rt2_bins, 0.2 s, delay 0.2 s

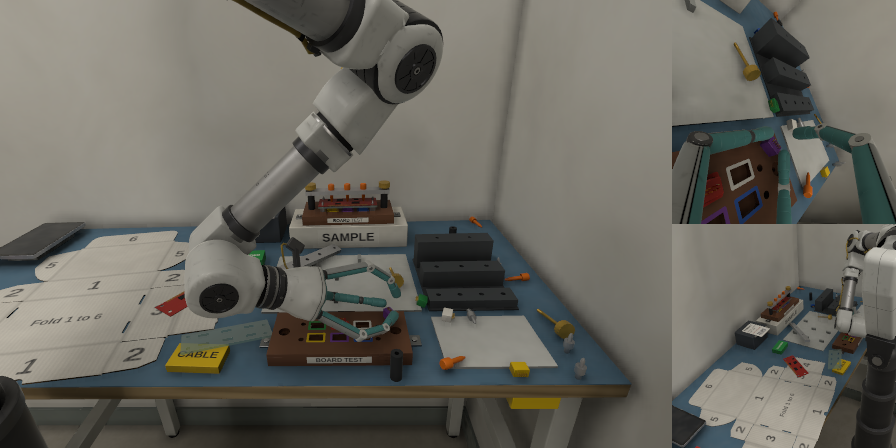R 309 -457 51, 45 -79 -43, -68 -61 41, 27, tips 0 -21 199, 17 10 198, -16 9 198. Base. Camera -220 -435 435, 91 11 -41, 10 -99 -4

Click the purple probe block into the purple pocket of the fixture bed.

0 128 128 133 155 127 117 205 128 128 128 128 128 128 128 128 128 128 128 128
